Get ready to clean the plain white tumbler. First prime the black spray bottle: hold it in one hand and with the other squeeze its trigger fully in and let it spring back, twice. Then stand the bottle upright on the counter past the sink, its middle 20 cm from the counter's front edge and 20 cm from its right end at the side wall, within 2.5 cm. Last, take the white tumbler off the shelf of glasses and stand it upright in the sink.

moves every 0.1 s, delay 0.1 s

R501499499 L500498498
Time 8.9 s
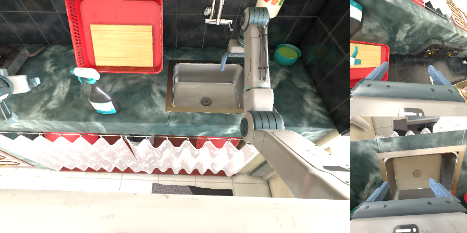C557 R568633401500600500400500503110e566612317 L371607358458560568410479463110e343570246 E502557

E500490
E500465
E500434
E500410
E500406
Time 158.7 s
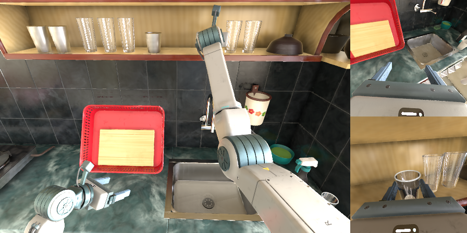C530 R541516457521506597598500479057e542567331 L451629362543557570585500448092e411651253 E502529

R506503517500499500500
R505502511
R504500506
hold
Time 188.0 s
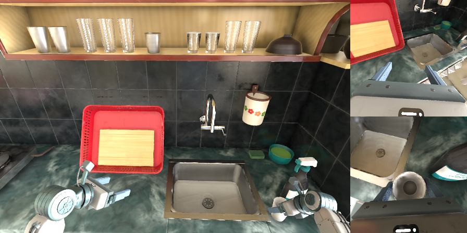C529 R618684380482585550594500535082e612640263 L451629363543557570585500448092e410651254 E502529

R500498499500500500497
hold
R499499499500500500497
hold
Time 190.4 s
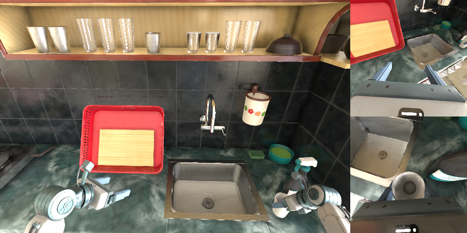C529 R618677379481585550594500535070e614638263 L451629363543557570585500448092e410651254 E502529

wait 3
R496495500
R490492502
R480487507
R470485513
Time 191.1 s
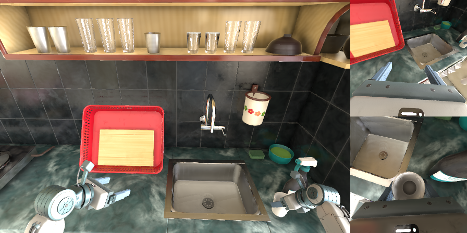C529 R616676380481585550594500535070e613638263 L451629363543557570585500448092e410651254 E502529

R460485523
R455489532
R452496539
R453502542
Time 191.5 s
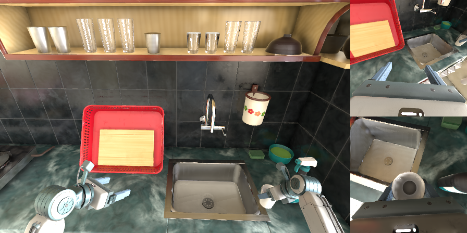C529 R605672387481585550594500535070e604640271 L451629363543557570585501448092e410651254 E502529

R454509543
R457515542501501500500
R461523541
R464529539501502499500
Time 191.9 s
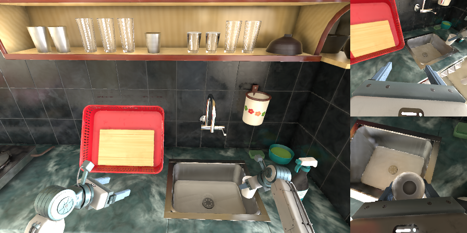C529 R588676404481585550594501534070e588639285 L451629363543557570585500448092e411651253 E502529

R467533537500502499500
R469534533500502500500
R474529527500502500500
R479523520
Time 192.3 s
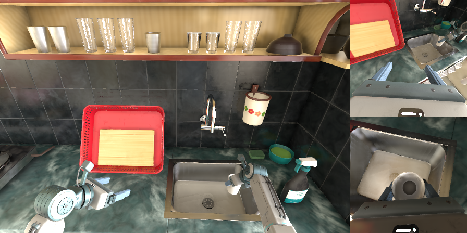C529 R576688417483585550595500532070e577632298 L451629363543557570585500448092e411651253 E502529

R486515512
R491508506
hold
hold
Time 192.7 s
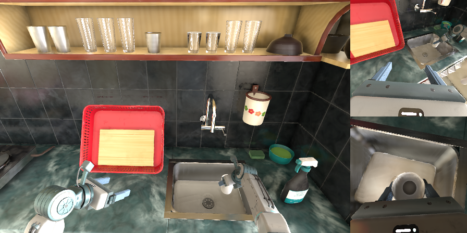C529 R571694422483585550595500531070e572625306 L451629363543557570585500448092e411651253 E502529

hold
R500499499
hold
hold
L500499499
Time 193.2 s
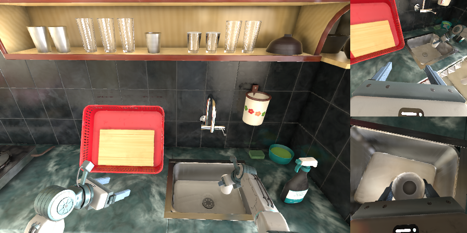C529 R571694422483585550595500531070e572625306 L451629363543557570585500448092e411651253 E502529

R500501498e500502502 L500503498e500504501
R501508498e500509502 L500509498e500510501
R501518498e500517502 L500518498e500519501
R501525499e500521503 L500525499e501525500
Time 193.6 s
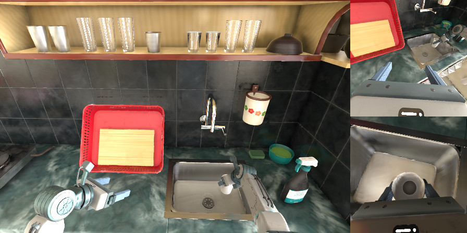C529 R571694422483585550595500531070e572625306 L451630363543557570585500448092e410652253 E502529

R500531499e499521505 L500532500e502528498
R500530499e499522504 L500530500e502527499
R500527498e499523503 L501527499e501527500
R500524498e500524502 L501525498e501526502
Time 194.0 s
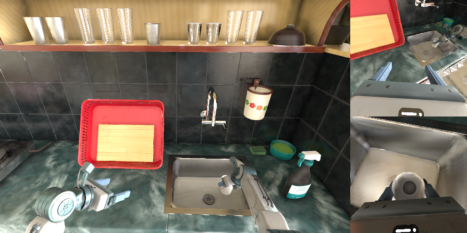C529 R571696422484585550595500531070e572624307 L451631363543557570585500448092e411652252 E502529

R500524498e500524502 L501525498e501526501
R500523499e500524502 L500524499e501526502
R500524499e500524502 L500524499e500526502
R500523499e500525502 L500523499e500526503
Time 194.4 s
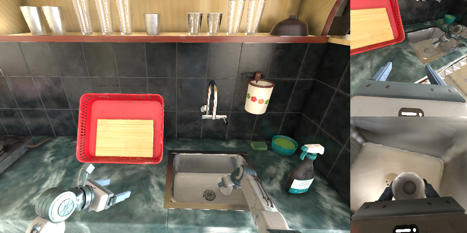C529 R571696422484585550595500531070e572625307 L451631363543557570585500447092e411653252 E502529

R500519499e500527500 L500519499e499525505
R500511499e500520500 L500512499e499518506
Re500509500 Le500509504
hold
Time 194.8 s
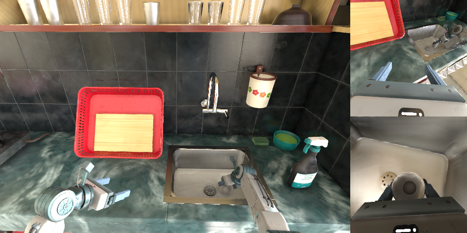C529 R571694422484585550595500531070e572624306 L451630363543557570585500447092e410651253 E502529

hold
hold
hold
hold
